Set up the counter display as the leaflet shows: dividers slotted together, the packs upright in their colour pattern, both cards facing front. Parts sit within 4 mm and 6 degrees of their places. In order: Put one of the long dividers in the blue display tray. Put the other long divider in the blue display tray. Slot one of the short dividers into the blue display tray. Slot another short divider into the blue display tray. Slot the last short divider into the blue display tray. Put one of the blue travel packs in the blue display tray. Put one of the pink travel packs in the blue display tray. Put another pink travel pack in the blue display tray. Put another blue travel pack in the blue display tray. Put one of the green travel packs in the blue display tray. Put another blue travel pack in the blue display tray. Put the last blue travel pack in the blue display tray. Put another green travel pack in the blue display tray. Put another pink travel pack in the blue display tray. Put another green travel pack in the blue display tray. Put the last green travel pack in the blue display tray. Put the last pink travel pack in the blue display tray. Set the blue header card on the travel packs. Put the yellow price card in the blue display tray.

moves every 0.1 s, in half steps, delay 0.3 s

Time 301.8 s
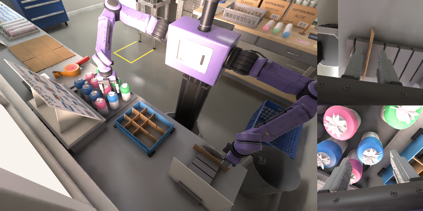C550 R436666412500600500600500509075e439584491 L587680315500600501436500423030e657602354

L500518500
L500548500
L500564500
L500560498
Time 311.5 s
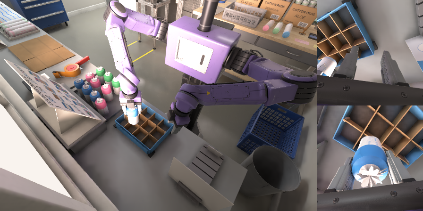C550 R475657366500600501600500509060e454572441 L522648340485599504521507402045e613578339

R559508430 L533472414497540510500
R538522453 L535480412499540510500
R518520477 L535488412499540508500
L533492410497540508500
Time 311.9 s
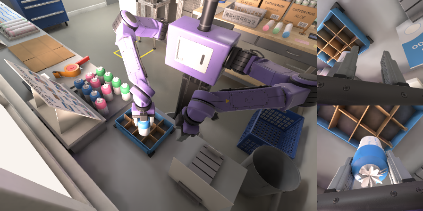C550 R491656349500600501600500509060e468576425 L527639327481598508494507400045e620582339

L533498410497540510500
L533498410497540510500
L535500410497540510500e479526490
L535500414497538508500
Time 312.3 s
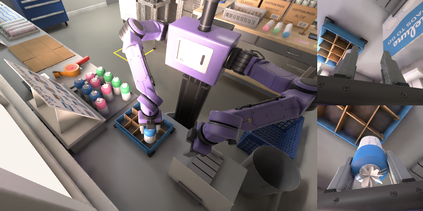C550 R496659343500600500600500509060e473580420 L534636310477596513468505406045e622586338

L527502432499530508500
L518500453500522506500
L508500477
L503498490498504500500
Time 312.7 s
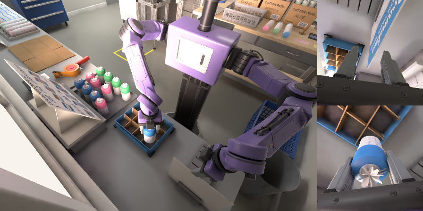C550 R496659343500600500600500509060e473580420 L540636293475595519444502417045e618590336

hold
R500500500
hold
R500514500
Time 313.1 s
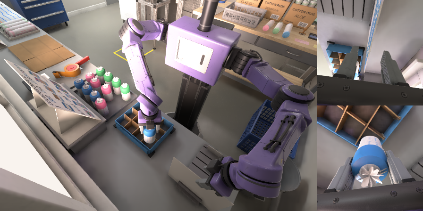C550 R496659343500600500600500509060e473580420 L543636286475594522436500423045e614591335

R500538500
R498562500
R498578500
R500578500e499544488
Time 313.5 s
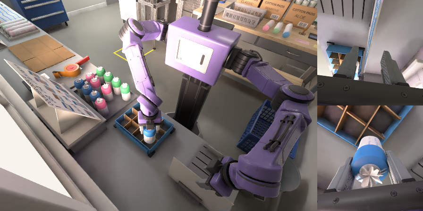C550 R496660343500600500600500509060e473580420 L543636286475595521436500423045e614591335

R500568500
R500550502
R500534502
R500522502
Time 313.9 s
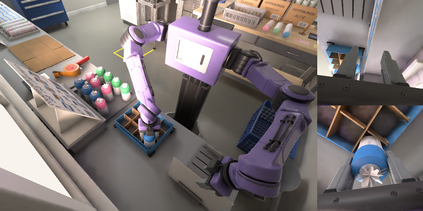C550 R496675342500600501600500509060e474587417 L543636286475595521436500423045e614591335

R500510500
R500502500500500500510
R500500500500500500507
hold
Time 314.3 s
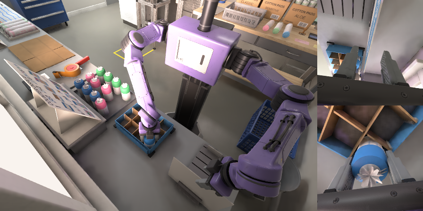C550 R496681343500600500600500509060e474591416 L543636286475595521436500423045e614591335

hold
R500478500
R500442500
R496406502e491450517
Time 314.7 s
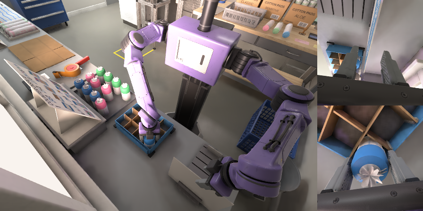C550 R496681343500600500600500509067e474592416 L543636286475595521436500423045e614591335

R491388507e486442525
R470404524500500500508e471446534
R438446547e448458552
R411484565e431472565
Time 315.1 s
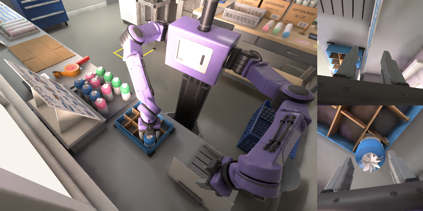C550 R495672343500600500600500509067e473586418 L543636286475595521436500423045e614591335

R398504574e426484571
R396508578e430488575
R396510578e434496577
R398510578e440500578
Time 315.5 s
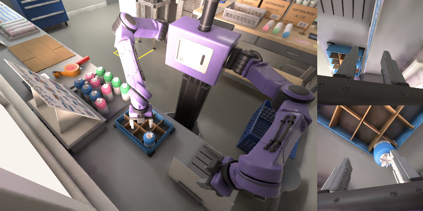C550 R486660350499600499600501509075e465578427 L543636286475594521436500423045e614591335

R398512576e446504578
R398512576e452508579
R396512578e456514579
R396510578
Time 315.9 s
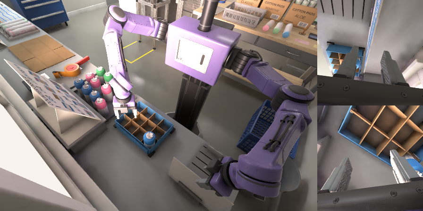C550 R466661364500600499600500509075e452576442 L543636286475595521436500423045e614591335

R398510576
R400510577
R400510575e476522572
R406510569e481524565
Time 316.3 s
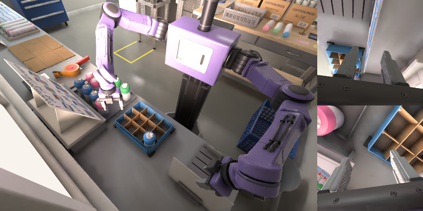C550 R447663378500600499600500509075e443578457 L543636286475595521436500423045e614591335

R421510558e486522549
R449506540e494512532
R475502518e497506514
hold
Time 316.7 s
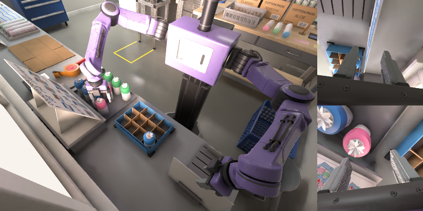C550 R426665394500600499600500509075e439582471 L543636286475595521436500423045e614591335

R500498500
hold
R500504500
R500526500
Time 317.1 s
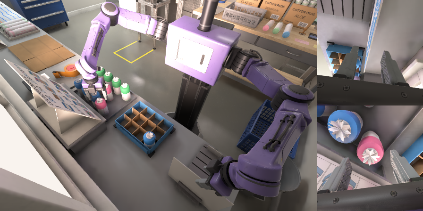C550 R421666397500600500600500509075e438583475 L543636286475595521436500423045e614591335

R500552498
R500564498
R500562500
R500548500
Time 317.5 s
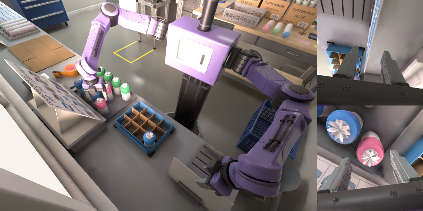C550 R421667397500600500600500509075e438584475 L543636286475595521436500423045e614591335

R502534502
R502518500
hold
R500502500
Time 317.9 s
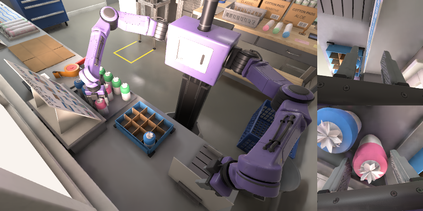C550 R421679397500600500600500509075e437587471 L543636286475595521436500423045e614591335

R500500500500500500481
hold
hold
hold
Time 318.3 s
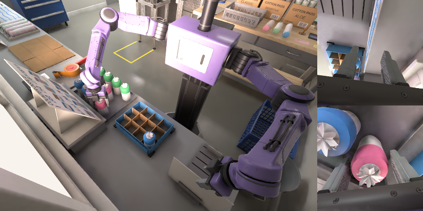C550 R422681397500600500600500509074e437588471 L543636286475595521436500423045e614591335

R500494500500500500495
R500464500e501492514
R502432498e502480520
R521414486e507468511
R544416469e511462489
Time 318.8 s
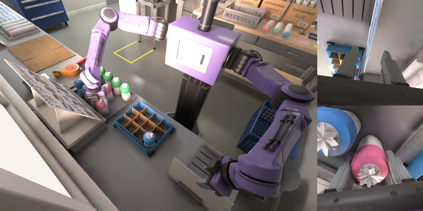C550 R422680397500600500600500509060e437588471 L543636286475595521436500423045e614591335

R570436451
R585456438
R593470433
R593472433e525476436
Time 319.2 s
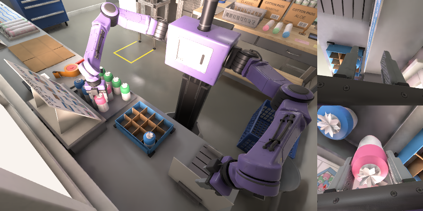C550 R425667395500600500600500509060e438583473 L543636287475595521436500423045e614591335

R593472433e527480436
R593472435e531482434
R593472433e537480433
R595472433e541482433
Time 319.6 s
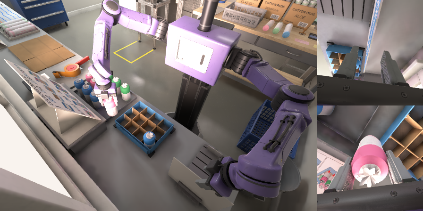C550 R444659381499600500600501509060e442577462 L543636286475595521436500423045e614591335

R593470433e545484431
R593470433e549488432
R591472435
R589476439
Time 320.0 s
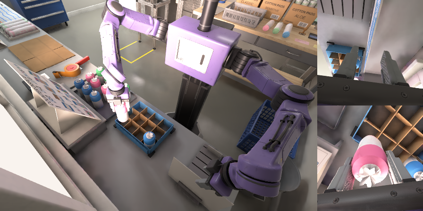C550 R459655370500600500600500509060e449573449 L543636286475595521436500423045e614591335

R570494451
R547512467
R521518486
hold
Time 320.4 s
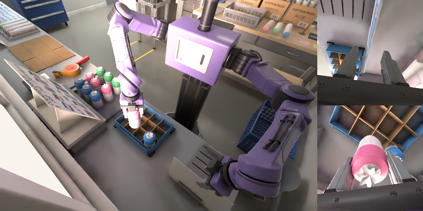C550 R479649356500600501600500509060e459571436 L543636286475595521436500423045e614591335

hold
hold
hold
R500532498e494520494
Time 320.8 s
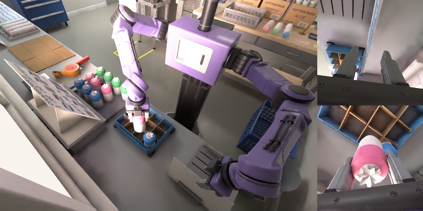C550 R483651353500600500600500509060e463572431 L543636286475595521436500423045e614591335

R498566498e493534485
R498596500e494546479
R498600500e496548480
R500598500
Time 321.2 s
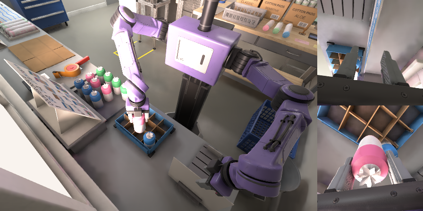C550 R483655353500600500600500509060e463573431 L543636286475595521436500423045e614591335

R500588500
R502566502
R500544502
R500520500
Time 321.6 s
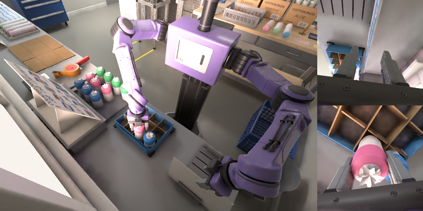C550 R483673353500600501600500509060e462582427 L543636286475595521436500423045e614591335

R500508500500500500510
R500500500500500500507
hold
hold
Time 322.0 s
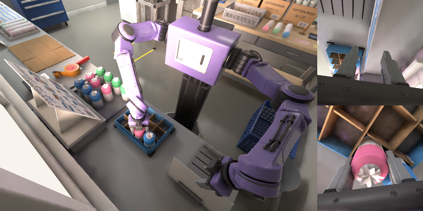C550 R483681353500600500600500509060e463587425 L543636286475595521436500423045e614591335

R500494500
R500464500
R500430500e493468517
R498400504
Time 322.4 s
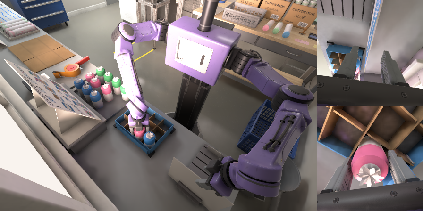C550 R483681353500600500600500509067e463587425 L543636286475595521436500423045e614591335

R493396512500502500508
R473422536
R449456564e457464567
R431488585e442480582
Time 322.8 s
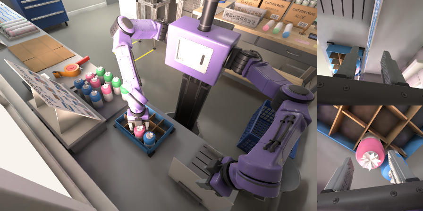C550 R482667353500600500600500509070e462581427 L543636286475595521436500423045e614591335

R425502593e441490588
R425510595e447494588
R427510595e453498593
R427510595e457504595
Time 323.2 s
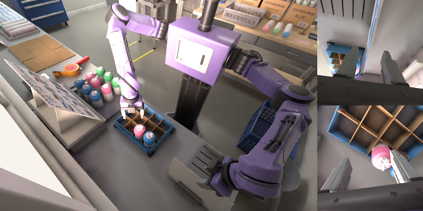C550 R473659365500600499600500508075e455573439 L543636286475594521436500423045e614591335

R427510595e462508597
R425510595e466516598
R425512595
R427512595
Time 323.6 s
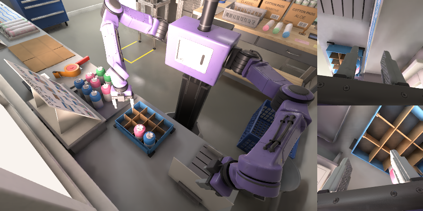C550 R459661382500600499600500509075e446573457 L543636286475594521436500423045e614591335

R427512595
R427510595e490538604
R427510595e496546606
R427512595e502552602
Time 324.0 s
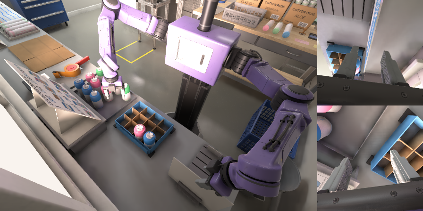C550 R445663400500600499600500509075e440576476 L543636286475595521436500423045e614591335

R427512593e507560591
R438510579e510556577
R453508561
R473506536
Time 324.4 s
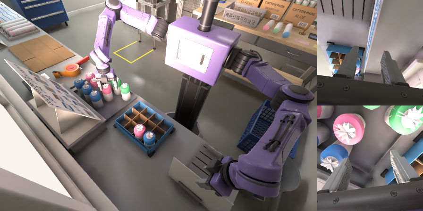C550 R431664417500600499600500509075e439584496 L543636286475595521436500423045e614591335

hold
hold
hold
hold
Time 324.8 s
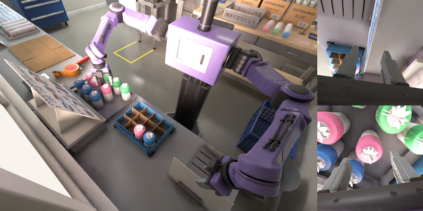C550 R424665427500600499600500509075e441593508 L543636287475595521436500423045e614591335

R500526502
R500552504
R500568502
R500564500
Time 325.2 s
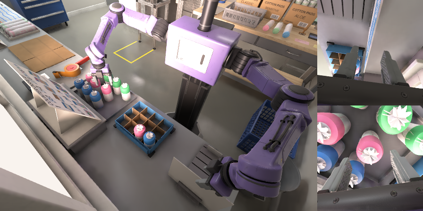C550 R423666427500600500600500509075e441593508 L543636286475595521436500423045e614591335

R500550500
R500534500
R500516500
R500506500
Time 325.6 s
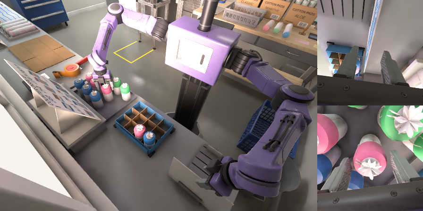C550 R423678428500600501600500508075e440593505 L543636286475595521436500423045e614591335

hold
R500500500500500500481
hold
hold
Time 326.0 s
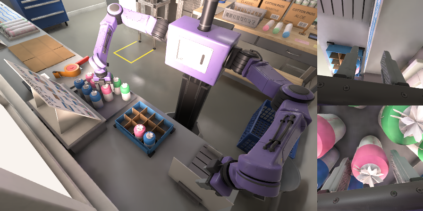C550 R423681428500600500600500508075e439593503 L543636286475595521436500423045e614591335

hold
R502494502
R502464502500500500495
R502432496
R516416477
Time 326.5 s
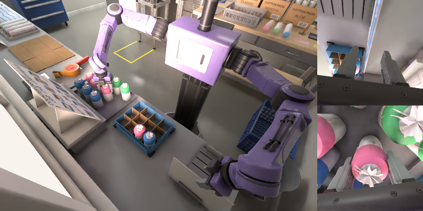C550 R423681428500600500600500508060e439593503 L543636286475595521436500423045e614591335

R533422456
R551442432e492446441
R561462414e492444419
R567474407
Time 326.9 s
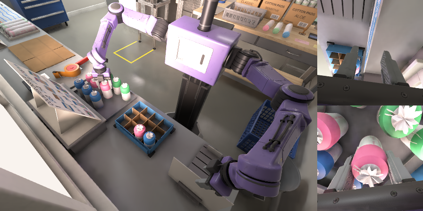C550 R424671427500600500600500508060e440592505 L543636287475595521436500423045e614591335

R569478405
R569478405
R569478405e513464403
R569476405e517472405
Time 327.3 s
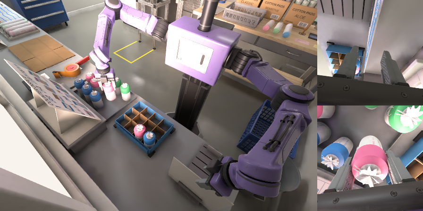C550 R435662412499600501600501508060e439581491 L543636286475595521436500423045e614591335

R569478405e523478406
R569478405e529480406
R569478405
R569476405
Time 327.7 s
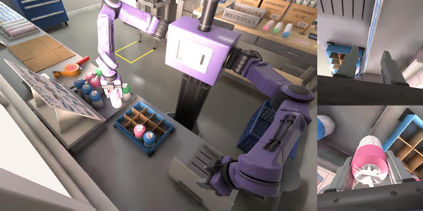C550 R446659397500600501600500508060e442573472 L543636286475595521436500423045e614591335

R567478407
R556482420e538500429
R543486439e528506448
R523492466
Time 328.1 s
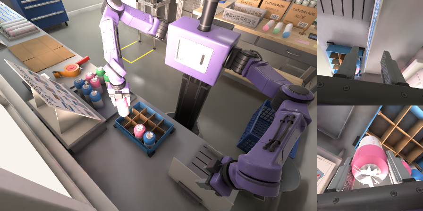C550 R461654377500600501600500508060e449570454 L543636286475595521436500423045e614591335

R509494487
hold
hold
hold
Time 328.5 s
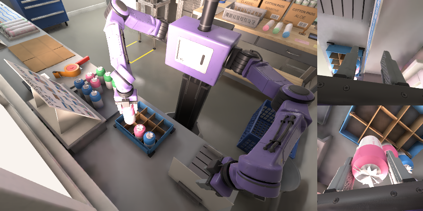C550 R470651364500600501600500509060e455570442 L543636286475595521436500423045e614591335

R498534500
R498568500
R500596500
R500600498e492548477
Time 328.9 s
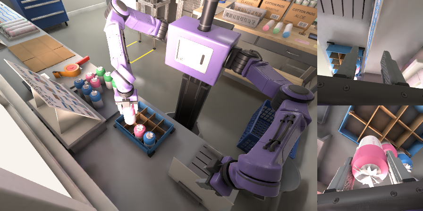C550 R470651364500600500600500508060e455570442 L543636286475595521436500423045e614591335

R500598498
R500588500
R500566500498498500500
R500544502
